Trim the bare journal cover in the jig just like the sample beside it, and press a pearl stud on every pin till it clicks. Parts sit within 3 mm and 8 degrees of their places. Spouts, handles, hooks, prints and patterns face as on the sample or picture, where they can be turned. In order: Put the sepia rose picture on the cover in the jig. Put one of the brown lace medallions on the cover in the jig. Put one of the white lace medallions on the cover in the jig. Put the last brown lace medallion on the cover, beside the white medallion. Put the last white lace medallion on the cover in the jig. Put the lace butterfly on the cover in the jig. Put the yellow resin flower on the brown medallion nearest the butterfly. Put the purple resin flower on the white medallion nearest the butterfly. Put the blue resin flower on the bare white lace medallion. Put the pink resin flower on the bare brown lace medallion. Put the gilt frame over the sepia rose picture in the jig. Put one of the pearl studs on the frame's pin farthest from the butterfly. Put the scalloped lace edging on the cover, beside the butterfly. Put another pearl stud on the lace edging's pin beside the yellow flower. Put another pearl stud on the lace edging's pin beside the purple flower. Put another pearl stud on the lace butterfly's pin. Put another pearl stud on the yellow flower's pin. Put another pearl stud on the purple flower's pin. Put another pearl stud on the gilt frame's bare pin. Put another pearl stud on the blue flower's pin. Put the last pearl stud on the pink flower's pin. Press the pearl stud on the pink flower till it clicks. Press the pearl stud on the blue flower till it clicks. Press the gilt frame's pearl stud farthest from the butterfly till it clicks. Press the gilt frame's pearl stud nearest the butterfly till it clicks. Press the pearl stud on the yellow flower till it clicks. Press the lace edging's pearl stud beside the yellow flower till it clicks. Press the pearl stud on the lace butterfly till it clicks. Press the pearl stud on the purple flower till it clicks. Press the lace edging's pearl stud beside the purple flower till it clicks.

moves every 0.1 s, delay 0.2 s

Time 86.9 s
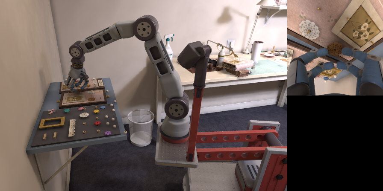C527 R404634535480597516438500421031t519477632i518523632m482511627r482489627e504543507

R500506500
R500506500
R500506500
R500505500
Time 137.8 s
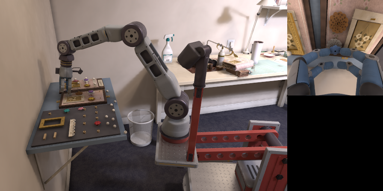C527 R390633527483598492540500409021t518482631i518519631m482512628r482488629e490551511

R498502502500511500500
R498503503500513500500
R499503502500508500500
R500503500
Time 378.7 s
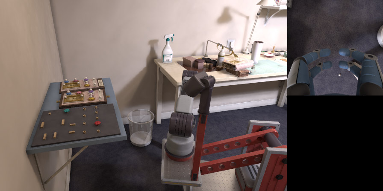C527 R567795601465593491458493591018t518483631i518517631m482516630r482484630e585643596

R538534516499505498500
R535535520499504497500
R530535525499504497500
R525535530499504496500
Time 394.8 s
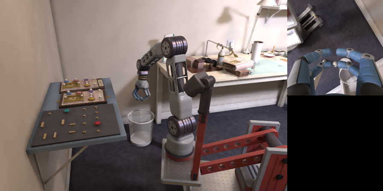C527 R497675583494598482407501536007t518487630i518510629m482513630r482487630e541569523

R485454474499487499500
R484456471498486500500
R484458468498486501500
R485459466497486501500
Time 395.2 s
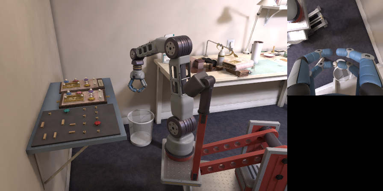C527 R491655573500598482402503518007t518487630i518510629m482513630r482487630e544567512

R485461463497485501500
R485464461497484501500
R486466459497484502500
R486469457496485502500
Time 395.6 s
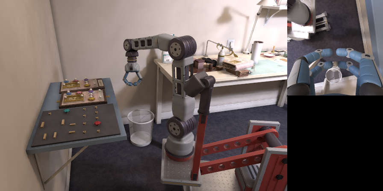C527 R485638558503598479400502497007t518487630i518510629m482513630r482487630e548566505

R487471455497485501500
R487474453497485500500
R488477451498485500500
R488481450498485500500
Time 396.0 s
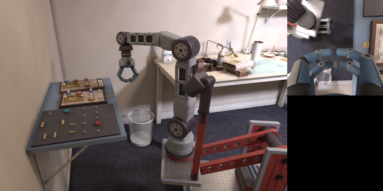C527 R479625540506597477403500474007t518487630i518510629m482513630r482487630e552565500

R489485448498485500500
R489490447498485500500
R488496446498485499500
R488502446498486499500
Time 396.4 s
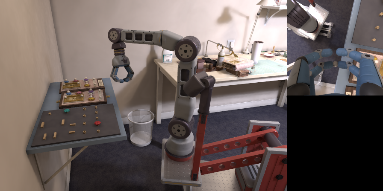C527 R474617518512597477412500453007t518487630i518510629m482513630r482487630e554565498

R488509447498487499500
R488516448499487499500
R487523450499487499500
R487527453498488499500
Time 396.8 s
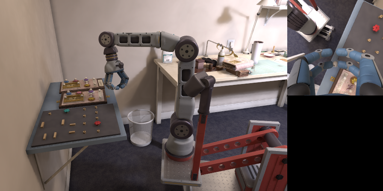C527 R469619495518596479423500436007t518487630i518510629m482513630r482487630e552565498

R489530459498490499500
R491530466498492499500
R493526473499494500500
R495521480499495500500
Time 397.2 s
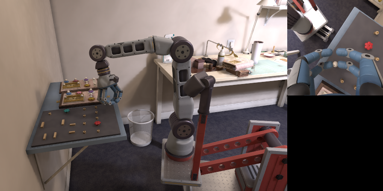C527 R464630477523595481435501424007t518487630i518510629m482513630r482487630e544566497

R498513487499497500500
R499507493499498500500
R499503497
R500501499500500500500
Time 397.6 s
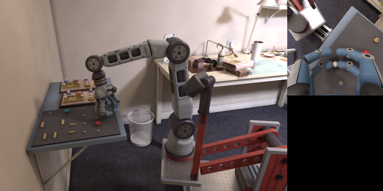C527 R462638469525595482440500420007t518487630i518510629m482513630r482487630e539566495

R500500500
hold
hold
hold
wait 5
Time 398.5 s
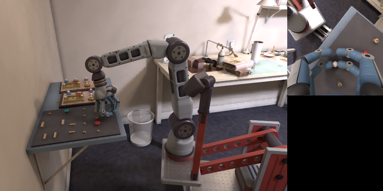C527 R462638469525595482440500420007t518487630i518510629m482513630r482487630e539566495

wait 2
R500502500
R500504500
R500505500
R500505500
R500505500
R500505500
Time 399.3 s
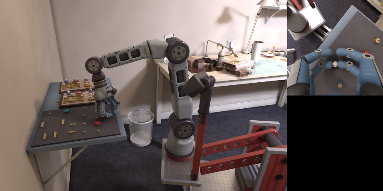C527 R462639469525595482440500420007t518487630i518510629m482513630r482487630e539567495

hold
R500500500
hold
Rm500498499
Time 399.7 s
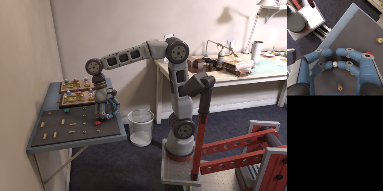C527 R462641469525595482440500420007t518487630i518510629m482513630r482487630e538567495

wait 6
Rr500502499
R500499500t500499500i500502500m500499499r500500499
Rt500497500i500505501m500502500r500498500
Rt500497501i500506502m500503501r500497501
Rm500503501r500497501
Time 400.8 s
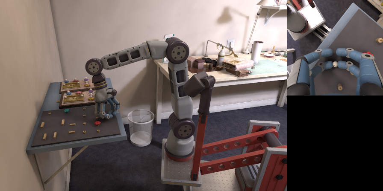C527 R462641469525595482440500420008t518487630i518511629m482513630r482487630e538567495

hold
Ri500501500m500501500r500499500
hold
R500499500
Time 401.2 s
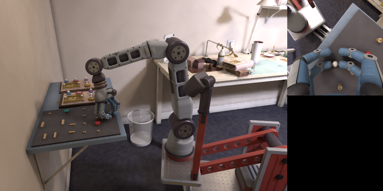C527 R462641469525595482440500420016t518484631i518516631m482516631r482484631e538567495

R500497500
R500493500
R500489500
R500487500
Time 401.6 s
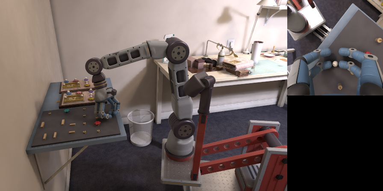C527 R462640469525595482440500420017t518484631i518516631m482516631r482483631e539567495

R500487500
hold
R500498500
hold
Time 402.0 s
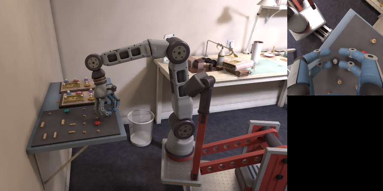C527 R462635469525595482440500420017t518484631i518516631m482517631r482483631e539566495

hold
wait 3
R500498501501504501500t500504500i500496500m500496500r500504500
R500496501502508502500t500505500i500495500m500495500r500505500
R499496503503514504500t500505500i500495500m500495500r500505500
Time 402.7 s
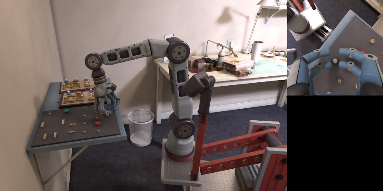C527 R462634469525595482440500420017t518484631i518516631m482516631r482484631e539566495

R498497506505519505500t501504500i500495500m500495500r500505500
R498497509507524505500t501503500i500495500m500495500r500505500
R497498510508529506500t500503500i500495500m500495500r500505500
R497499511509531506500t500504500i500495500m500495500r500505500
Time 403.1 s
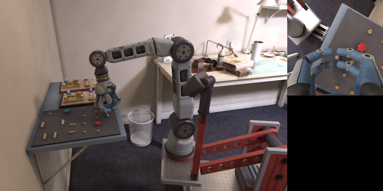C527 R461633471515597483423500436004t518490631i518510631m482510631r482490631e544566496

R497500511510531504500t500504500i500496500m500496500r500504500
R496502510511530503500t500500499i500498499m500498499r500502499
R496504508510528502500t500502498i500495497m500495497r500505497
R498506505508523501500
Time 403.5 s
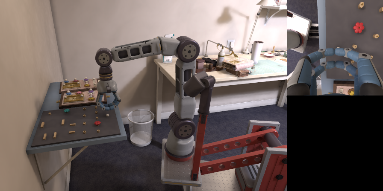C527 R459633475502600493403501475000t519493631i518507632m482507632r482493632e551565497

R499506503506517500500
R499504502504511500500
R500502500503506500500
R500501499
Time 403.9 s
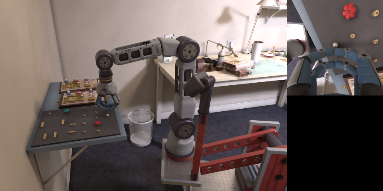C527 R458635478500600504400500506000t519493631i518505630m482506631r482494631e550565497

R500501500
Rm500496498r500504498
Ri500497498
hold
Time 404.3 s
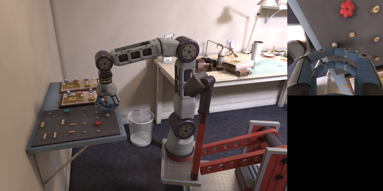C527 R458635478500600506400500509000t519493631i518505630m482506631r482494631e550565496

Rt500502499r500503498
Rm500497498
hold
R500501499500501500500
R499504492500504500500
R499508486500506500500t500501499
R499509489500505500500
R500507496i500498498
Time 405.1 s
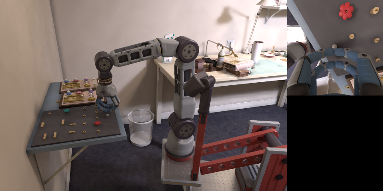C527 R458637476501600506401500513000t519493631i518505630m482506631r482494631e549565496

R500505500r500502498
R500503500
Rm500498498
hold
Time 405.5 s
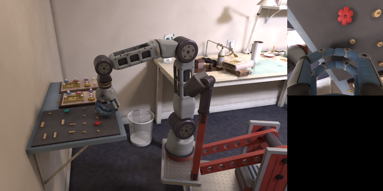C527 R458639474501600506401500516000t519493630i518506630m482506631r482494630e548566496

R500500502
R500500505
R501500506
R501500505
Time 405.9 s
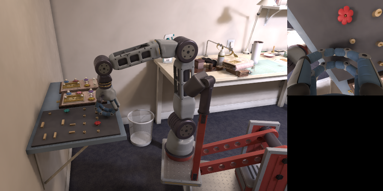C527 R458639474501600505401500516000t519493630i518506630m482506630r482493630e548566496

R501500505
R501500505
R501500505t500503499i500495498m500495498r500505498
R500501505t500506497i500490495m500490494r500510494
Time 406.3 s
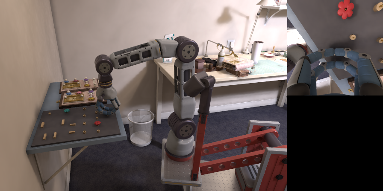C527 R458639477501600505401500516000t519493630i518506630m482506630r482493630e549565496

R500501506t500509494i500485491m500485490r500515490
R501501505m500485490
R501502503t500509495
R500501501
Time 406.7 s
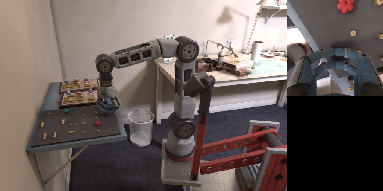C527 R459639479501600505401500516000t519494629i518505630m482505630r482495629e550565497

R500499500r500515491
R500497500i500485491m500485491
R500494500t500508495i500487492m500487492r500513493
R500493500t500509494i500486490m500485491r500514491
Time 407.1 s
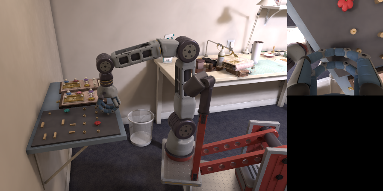C527 R459639479501600505401500516000t519494630i518505630m482505630r482495629e550565497

R500495500i500485490m500484490r500515491
hold
hold
hold
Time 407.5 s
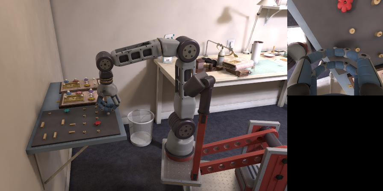C527 R459637480501600505401500516000t519494630i518505630m482505630r482495630e550565497

R500499501505500499500t500507495i500488492m500487492r500512492
R500498502511500498500t500500498i500498496m500497496r500502496
R501498501514500498500t500491501i500509500m500509500r500491500
R501498502514500498500t500489501i500513501m500513501r500487501
R501498501509500499500
